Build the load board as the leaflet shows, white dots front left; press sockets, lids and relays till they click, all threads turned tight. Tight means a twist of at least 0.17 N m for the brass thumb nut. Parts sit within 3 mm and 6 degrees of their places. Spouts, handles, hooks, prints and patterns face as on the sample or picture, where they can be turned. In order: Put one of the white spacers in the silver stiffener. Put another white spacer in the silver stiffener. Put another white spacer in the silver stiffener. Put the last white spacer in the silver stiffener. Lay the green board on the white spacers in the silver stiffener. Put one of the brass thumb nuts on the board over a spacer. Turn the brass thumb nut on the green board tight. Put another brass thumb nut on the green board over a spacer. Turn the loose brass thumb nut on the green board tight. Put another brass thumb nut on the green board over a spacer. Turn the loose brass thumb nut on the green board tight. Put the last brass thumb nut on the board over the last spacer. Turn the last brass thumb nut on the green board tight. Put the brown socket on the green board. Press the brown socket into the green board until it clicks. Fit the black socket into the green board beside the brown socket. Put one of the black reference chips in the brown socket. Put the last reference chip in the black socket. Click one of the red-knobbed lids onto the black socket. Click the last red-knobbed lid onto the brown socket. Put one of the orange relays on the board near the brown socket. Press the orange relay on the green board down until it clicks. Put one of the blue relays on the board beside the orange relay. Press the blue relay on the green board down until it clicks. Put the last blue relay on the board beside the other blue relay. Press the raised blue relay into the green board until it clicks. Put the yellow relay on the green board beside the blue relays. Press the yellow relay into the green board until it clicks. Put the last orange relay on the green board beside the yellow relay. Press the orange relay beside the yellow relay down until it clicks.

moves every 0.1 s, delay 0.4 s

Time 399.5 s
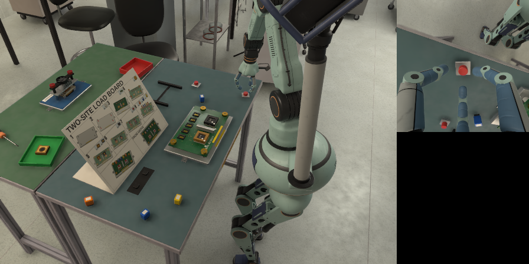C544 R559735579500600500444500417043t500466647i523513647m476514647e562604526

Rt500506499i496498498m504498498
Rt500503501i503502501m497502501
Rt500501500i499500500m501500500
Rt500501499i498499499m503498499
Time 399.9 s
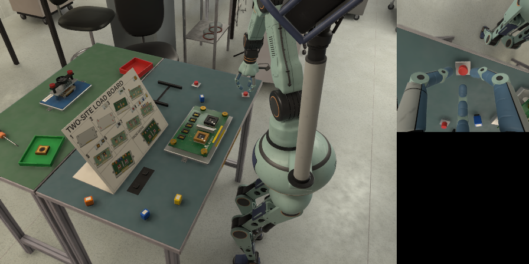C544 R559735579500600500444500417032t500471646i519511646m481511646e562604526

Rt500501500i502501501m498501501
hold
hold
hold
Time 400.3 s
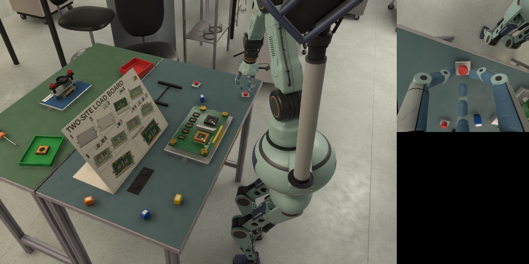C544 R559735579500600500444500417029t500475646i518511646m482511646e562604526

hold
hold
hold
hold
hold
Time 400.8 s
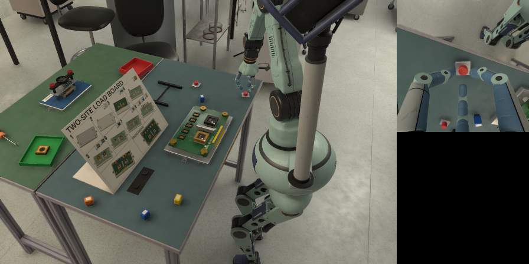C544 R559735579500600500444500417032t500476646i521512647m479512647e562604526

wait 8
R500504500
R500509500500501500500
R500513500
R500515500t500504500i496497500m504497500
R500513500
R500509500t500504500i495497500m505497500
R500505500t500504500i495497500m505498500
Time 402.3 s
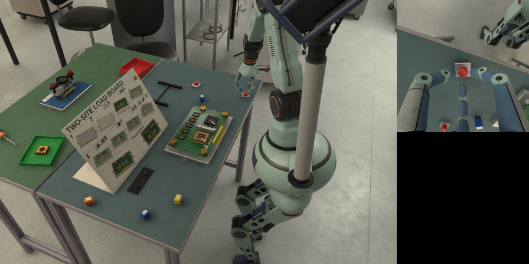C544 R559739579500600500444500417032t500476646i521512647m479512647e561606528

R500502500t500504500i495498500m505498500
Rt500504501i499500500m501500500
Rt500503499i494497498m505497498
Rt500511494i484491491m516491491
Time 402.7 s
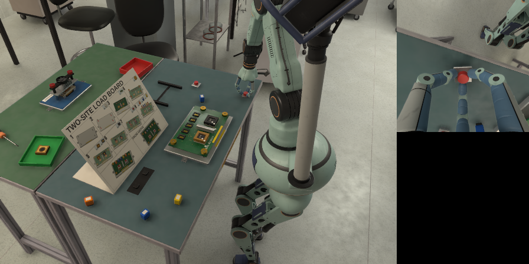C544 R559743579500600500444500417022t500480646i516509647m484509647e561608532

Rt500518490i475486484m525486484
Rt500520489i473485481m527485481
hold
hold
R500494500m526486482
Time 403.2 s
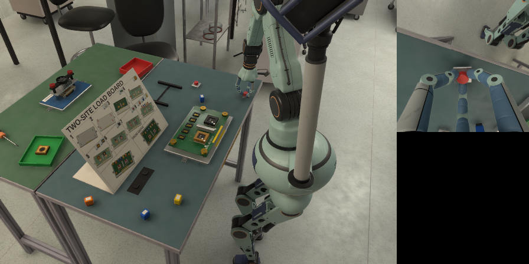C544 R559743579500600500444500417018t500483646i515508647m485508647e561608532

R500486499
R497474496
R493465491500501500500
R485465480500504500500
R478471469499506500500
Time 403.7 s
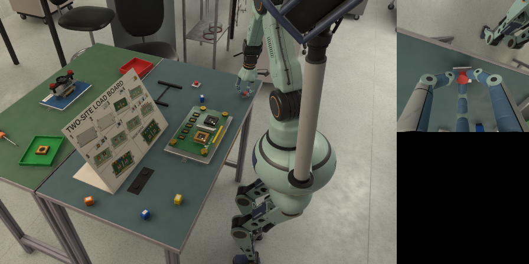C544 R559740579500600500444500417017t500484646i514507646m486508646e561606529

R471483461499507500500
R466494456499507500500
R464499454499508501500
R464500453500509501500
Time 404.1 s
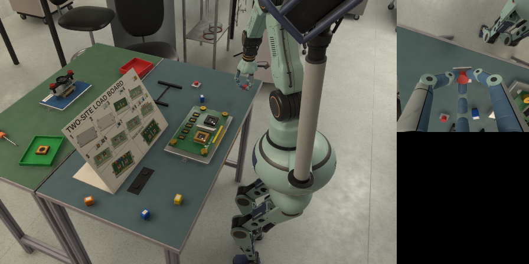C544 R554727572500600501440500420016t500484646i514507646m486508646e562599513

R465500453499508500500
R464500452499508501500
R463501452499508501500
R465501454499508501500
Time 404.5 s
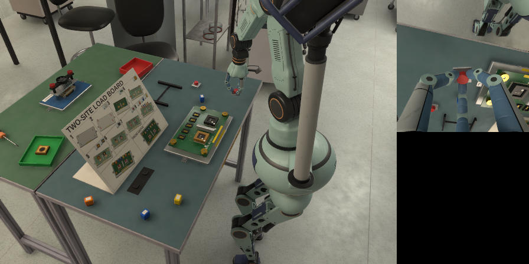C544 R539724553500600500431500427016t500484646i514507646m486508646e561595500

R468503458499508501500
R473505465499506501500
R482507477499504501500
R490507487
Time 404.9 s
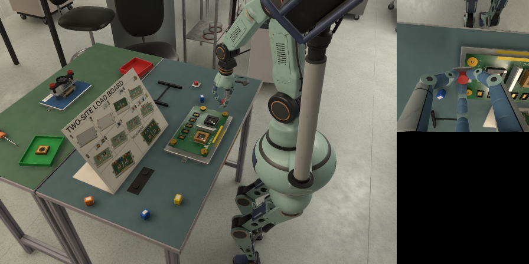C544 R524724532500600500423500436016t500484646i514507646m486508646e561594492

R496505495499501500500
hold
hold
hold
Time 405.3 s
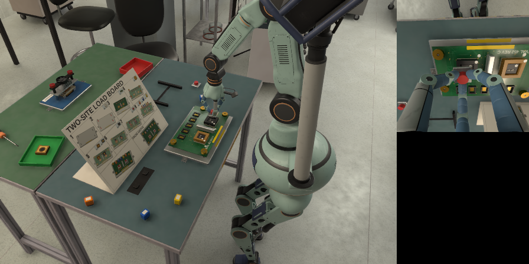C544 R514726520500600500418500443016t500484646i514507646m486508646e558595492

hold
hold
Rt500519489m526487482
hold
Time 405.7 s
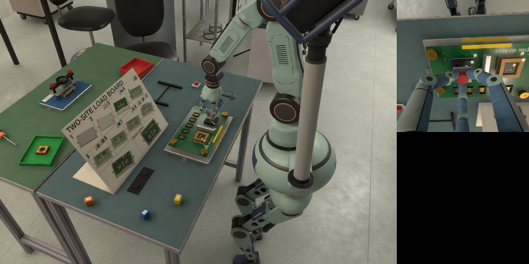C544 R513727519500600500418500443016t500484646i514507646m486508646e557595492

hold
R499501500
R499503500
R500505500499501501500
R500506500
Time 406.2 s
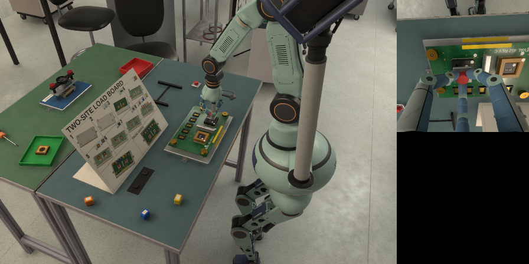C544 R513727519500600500418500443016t500484645i514508646m486508646e557595492

R500506500
R500505500
R500505500
R500505500
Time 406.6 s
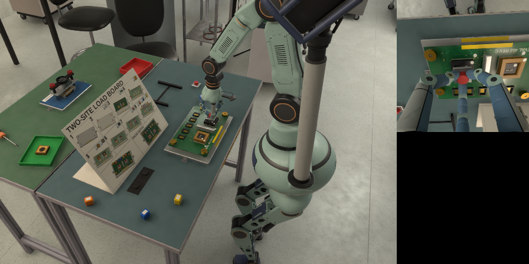C544 R513729519499600499417498444016t500484645i514508646m486508646e556596493

R500505500
R500506500i473487482m526487483
R500508500
R500508500i474486482m526486483
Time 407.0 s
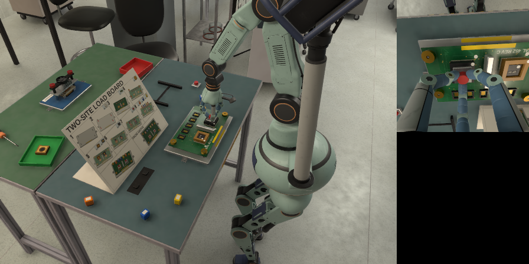C544 R513731519499600499417498444016t500484646i514507646m486508646e554596494

hold
hold
R500505500t500513494i481490489m519490489
R500502500t500504498i494497497m506497497
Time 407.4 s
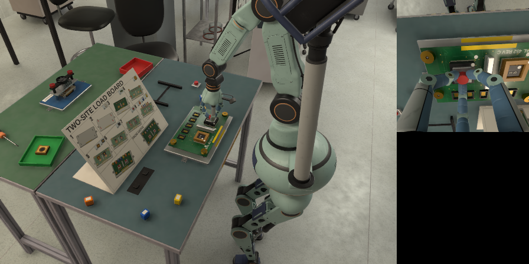C544 R513732519499600499417498444016t500484645i514507646m486508646e553596494

R500501500t500499500i501501500m499501500
R500500500t500497500i503502500m497502500
R500496501t500496500i503502500m497502500
R499489503
R497482512t500499500
R495478524t500499500i503502500m497502500
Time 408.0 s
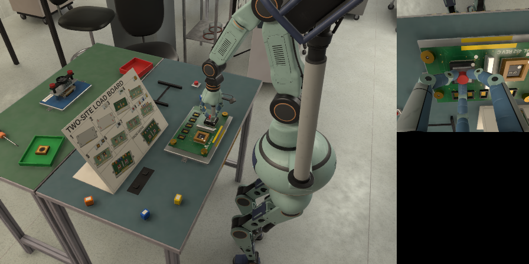C544 R513732519499600499417498444021t500481646i516508646m484509646e554596494

R492483538t500498500
R490491550m497502500
R488497555t500498501
R487499556501500499500t500498501i501501500
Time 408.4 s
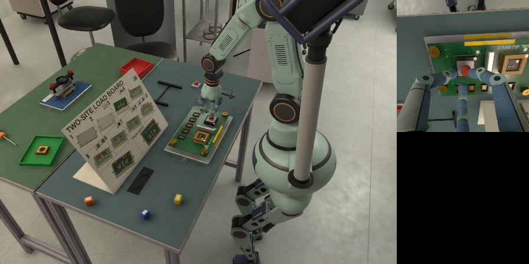C544 R512725524499600499417498444026t500479646i519510646m482510646e557595493

R488500556
R488501556
R488501556
R488500555
